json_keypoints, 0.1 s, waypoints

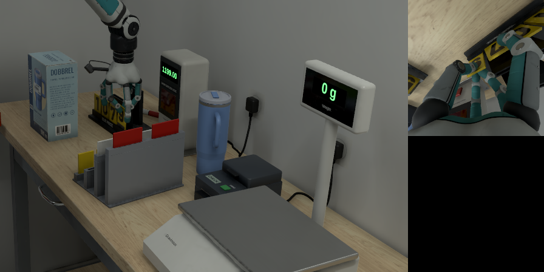R 659 226 90, 2 5 -100, 100 6 3, 2, tips 0 -8 146, 67 -22 147, 6 8 144, -6 8 145, -67 -22 147. Camera -186 -1474 791, 52 77 -38, 84 -53 6
{"arm": {"points": [656.8, 220.5, 210.2, 648.3, 225.8, 90.1, 670.7, 227.1, 90.7], "thumb": [0.0, -7.7, 145.7], "index": [66.9, -21.9, 147.0], "middle": [6.0, 8.1, 144.1], "ring": [-5.9, 7.9, 144.5], "little": [-66.9, -21.9, 147.0]}}

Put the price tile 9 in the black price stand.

{"arm": {"points": [656.5, 229.3, 200.7, 649.6, 229.9, 80.4, 669.6, 231.0, 81.0], "thumb": [0.0, 6.6, 136.3], "index": [67.0, -21.3, 147.1], "middle": [-1.6, -1.7, 137.5], "ring": [1.6, -1.8, 137.4], "little": [-67.0, -21.3, 147.1]}}
